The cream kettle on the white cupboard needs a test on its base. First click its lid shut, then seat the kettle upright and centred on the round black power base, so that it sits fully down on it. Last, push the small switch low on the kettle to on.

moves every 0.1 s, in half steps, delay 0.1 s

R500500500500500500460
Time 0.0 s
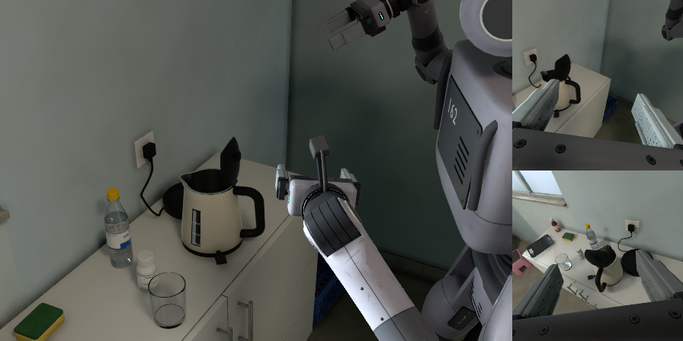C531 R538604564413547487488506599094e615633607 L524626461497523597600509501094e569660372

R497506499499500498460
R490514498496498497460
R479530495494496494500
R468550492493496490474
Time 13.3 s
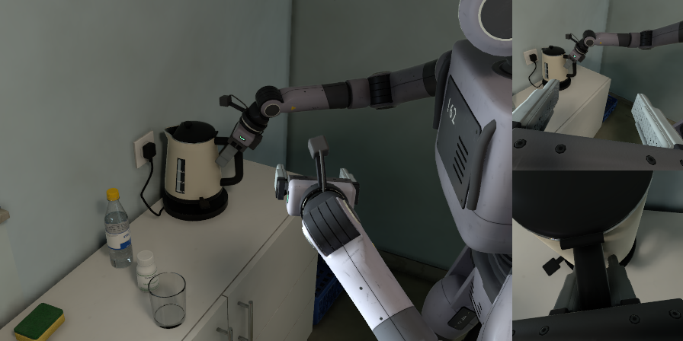C531 R478694586444582511518499598027e581645592 L523626461497523597600508501094e569659372

R502510499502500504500
R501510502
R500508500503500505500
R501506497
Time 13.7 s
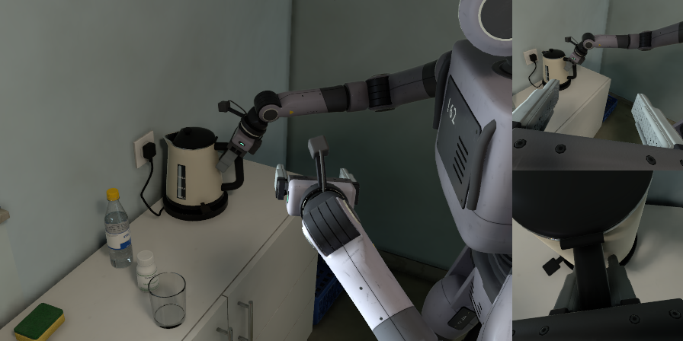C531 R478698586446583511517499598027e580646591 L523626461497523597600508501094e569660372

R502504499
R500500500
R500496500
hold
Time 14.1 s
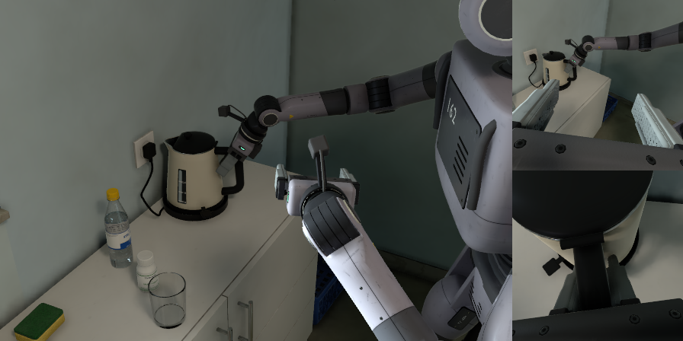C531 R478701586446583511517499599027e580647590 L523626461497523597600508501094e569659372

hold
R498502501500500500523
hold
hold
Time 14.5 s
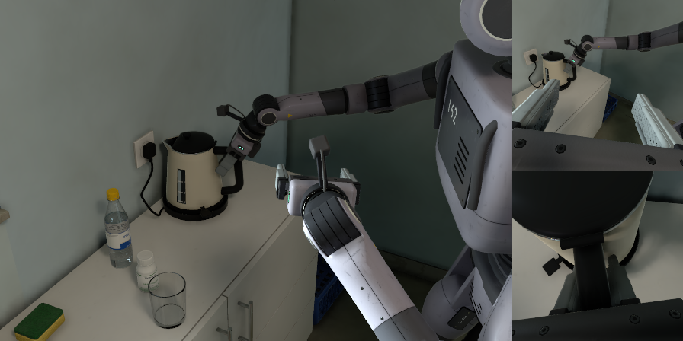C531 R477701586447584510517499599027e579647590 L524626461497523597600509501094e569659372

hold
hold
hold
hold
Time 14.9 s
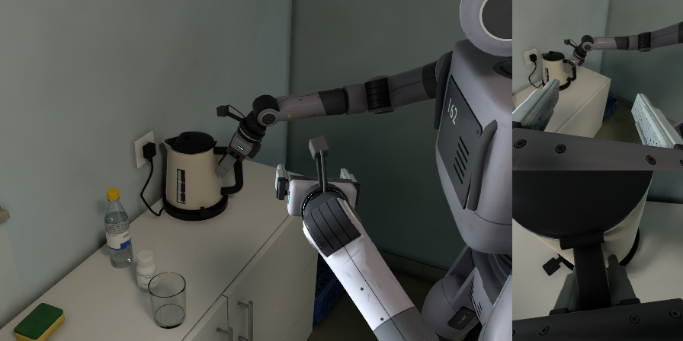C531 R478701586447584510517499599027e579647590 L524626461497523597600509501094e569660372

hold
hold
hold
hold
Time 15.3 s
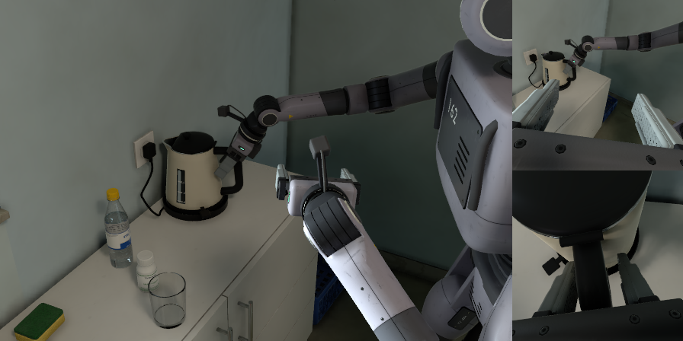C531 R478701586446583511517499599050e579647590 L524626461497523597600509501094e569660372

R511500499
R525500496
R547500491
R568500487
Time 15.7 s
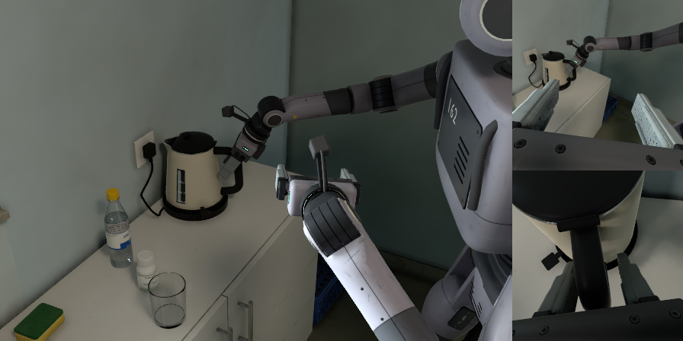C531 R482701586446583511517499598050e582647592 L524626461497523597600509501094e569660372

R576500485502502499500
R573502480502502499460
R547504468500508500460
R516506458501518502460
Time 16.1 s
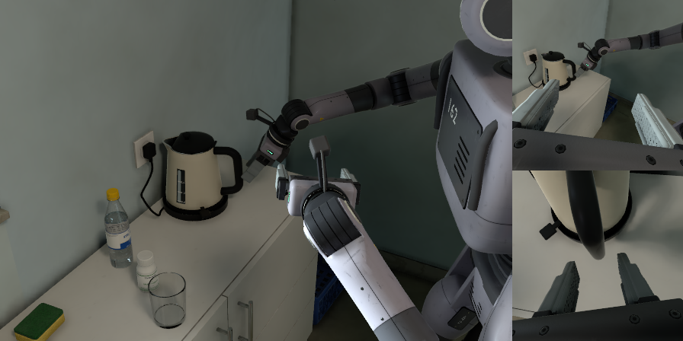C531 R497701582446583512519498598050e594645598 L524626461497523597600509501094e569660372

R488508443501526502500
R469512433502532504500
R453516437502536504471
R441522448502536504500e420526427
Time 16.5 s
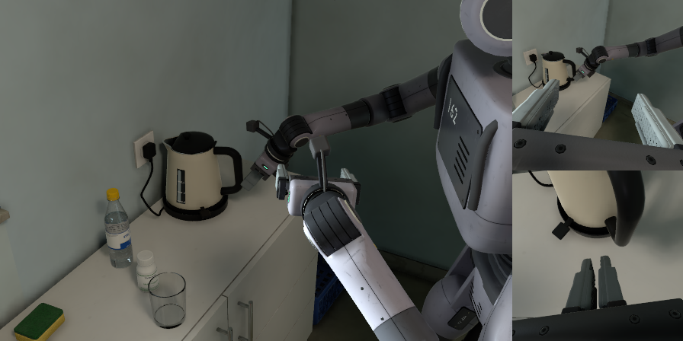C531 R494703569447582524539498592000e589653591 L524626461497523597600509501094e569660372

R431528468502532504500e414496439
R424532488500528504500e413480442
R424534502500524504500e424480438
R431532507502518504500e435480437
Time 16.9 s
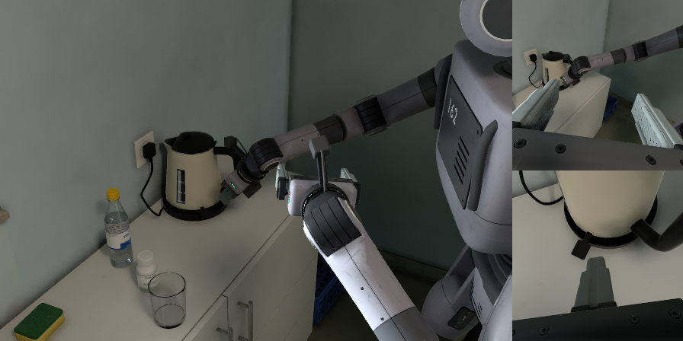C531 R476710564453580538561499579000e567654573 L524626461496523597600509502094e569659372

R452526507501512502500e453482450
R470516507498508501500e469486467
R487506505e485492485
R496502500
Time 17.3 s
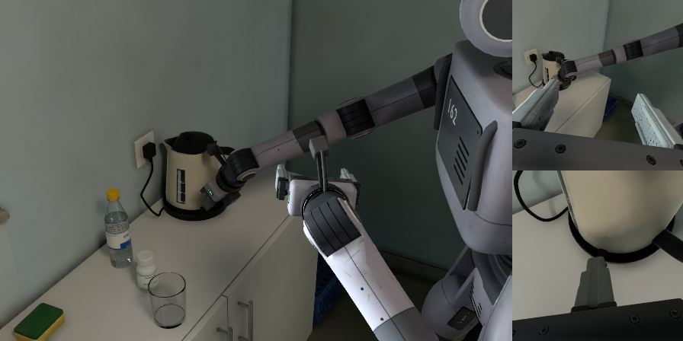C531 R468714565455579541567499575000e560651565 L524626461496523597600509502094e569660372

hold
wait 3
R501502502
R503504501
hold
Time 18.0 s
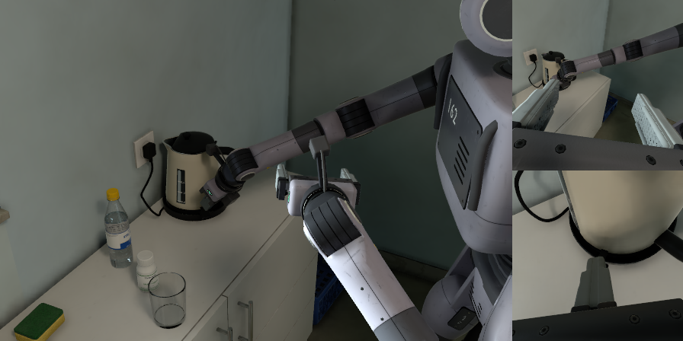C531 R468714565455579541566499575000e560651564 L524626461497523597600509501094e569660372

hold
R496506497501500502500
R494510497
R494514497e490492489
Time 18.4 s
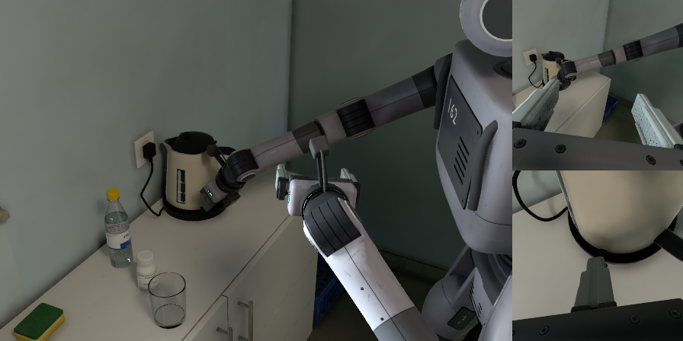C531 R468715565454579541566499575000e560651564 L524626461497523597600509501094e569660372

R496514500e489490492
R498516501e494496492
R500516500e495498491
R500516500e495498491
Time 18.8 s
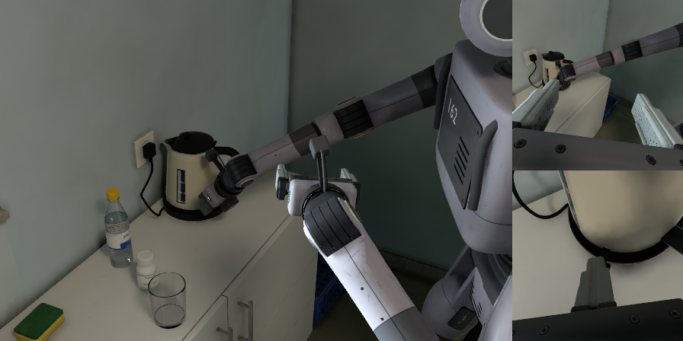C531 R467718564454579541566499575000e558650562 L524626461497523597600509501094e569660372

R499512498e494498494
Re498500496
hold
hold
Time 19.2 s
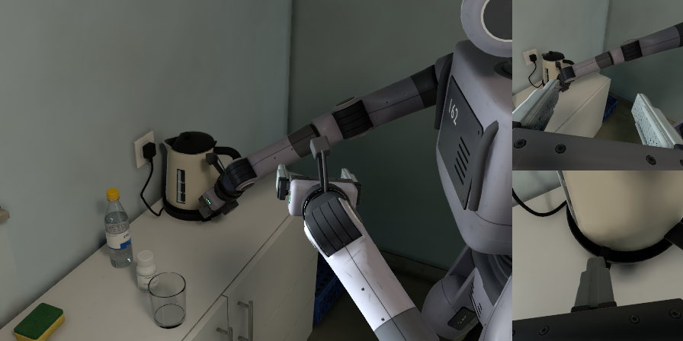C531 R467720565454578542566499575000e557649561 L524626461497523597600509502094e569660372

hold
R501498497
R503488496e500490518
R505468493e501480531
R510450488498500501540e499470541
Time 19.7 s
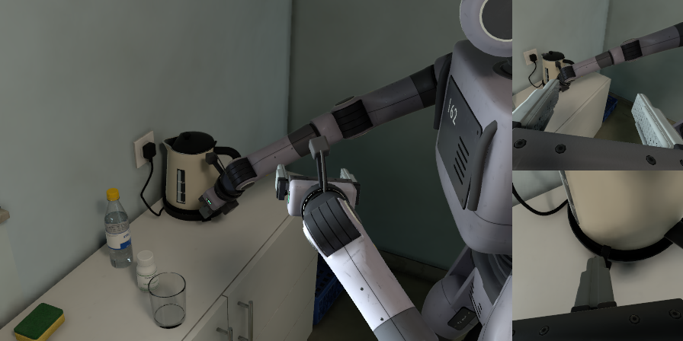C531 R468718564454579541566499575000e557647564 L524626461497523597600509501094e569660372

R517442482498500501540e502464546
R526438477500500500540e503464544
R533434469500500500540
R534432466500500500540
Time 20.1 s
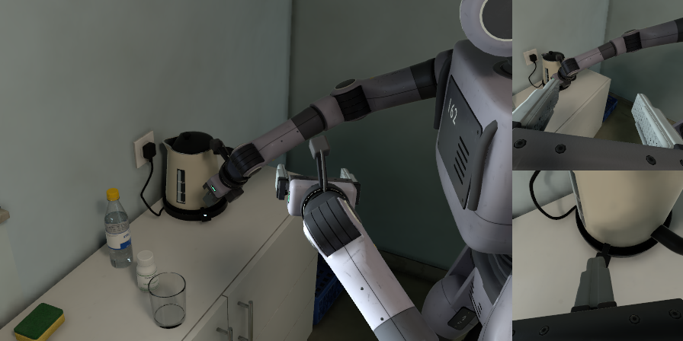C531 R471707560453578541566500575000e558641572 L524626461497523597600509501094e569659372

R532438470499500498540
R527448474501500497540
R517464482500502500540
R511480490500502500540
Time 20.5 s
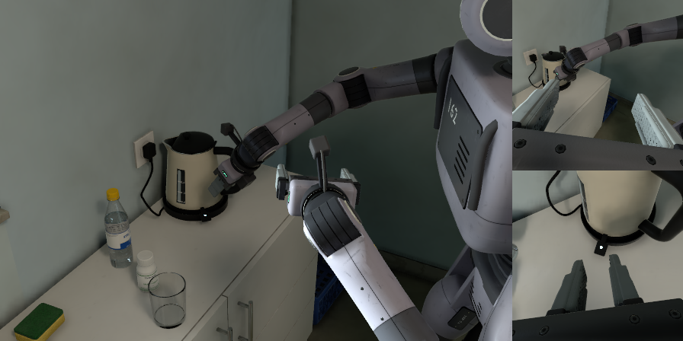C531 R479693554454579541566500575040e559637578 L524626461497523597600509501094e569659372

R504490495500500500538
hold
hold
hold
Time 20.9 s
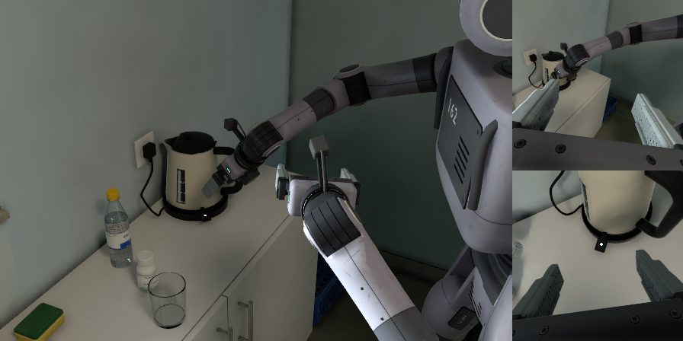C531 R480691553454578541566500575094e559636578 L524626461497523597600509501094e569659372

hold
hold
R499500498
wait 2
R498500501
hold
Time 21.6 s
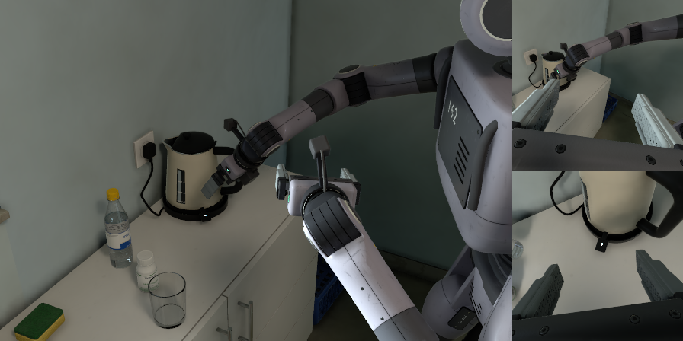C531 R480691552454578541566500575094e559636578 L524626461497523597600509501094e569659372

hold
hold
hold
hold
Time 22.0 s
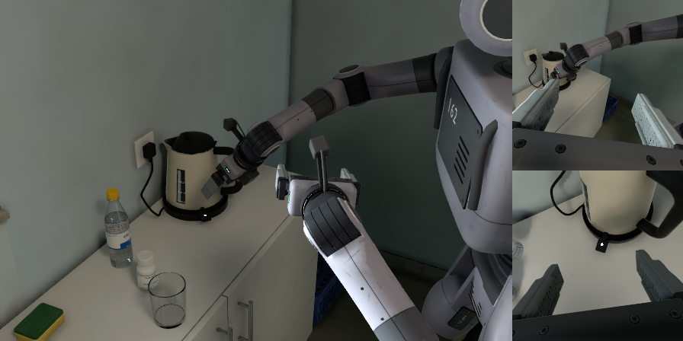C531 R480691552454578541566500575094e559636578 L524626461497523597600509501094e569659372

hold
hold
hold
hold
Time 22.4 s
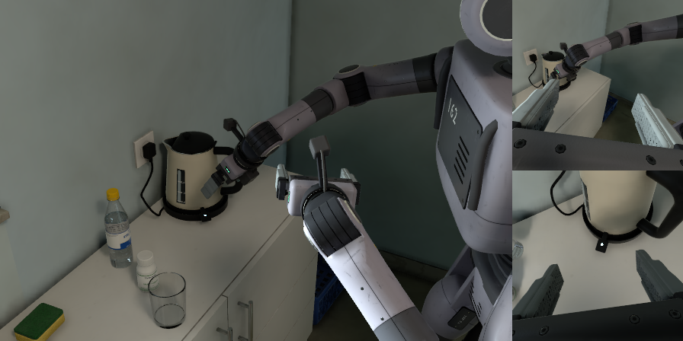C531 R480691552454578541566500575094e559636578 L524626461497523597600509501094e569659372

done
